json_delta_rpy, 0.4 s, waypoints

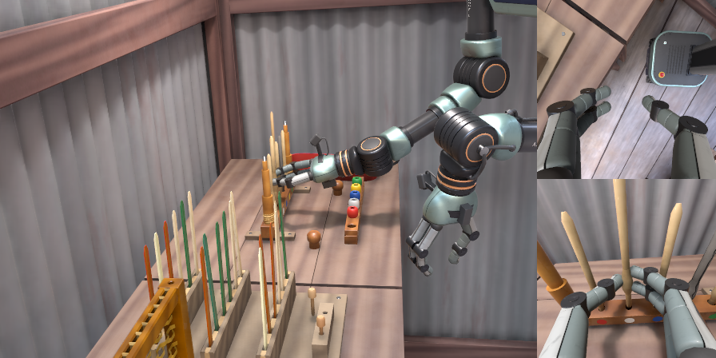R 524 -339 106, 82 -51 -25, -53 -85 -1, 7, tips 0 -12 144, 12 11 146, -12 13 146. L 429 161 107, 0 -22 -98, -100 0 0, 41, tips 0 30 146, 12 -28 147, -12 -28 146. Base. Camera 993 929 613, -31 -88 -35, -93 36 -7

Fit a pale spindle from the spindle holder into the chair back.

{"right": {"position": {"x": -1.0, "y": 0.4, "z": -14.9}, "rotation": {"roll": 0.5, "pitch": 0.0, "yaw": 0.0}, "grip": 0.00, "thumb": {"thumb_x": 0.0, "thumb_y": 29.3, "thumb_z": -18.1}, "index": {"index_x": 0.0, "index_y": -25.4, "index_z": -13.4}, "middle": {"middle_x": 0.0, "middle_y": -25.0, "middle_z": -13.0}}, "left": {"position": {"x": -0.2, "y": 0.2, "z": 0.1}, "thumb": {"thumb_x": 0.0, "thumb_y": 0.1, "thumb_z": 0.0}, "index": {"index_x": 0.0, "index_y": -0.1, "index_z": -0.1}, "middle": {"middle_x": 0.0, "middle_y": -0.1, "middle_z": -0.1}}, "base": {"forward": -0.1, "left": 0.1, "turn_left": 0.0}}
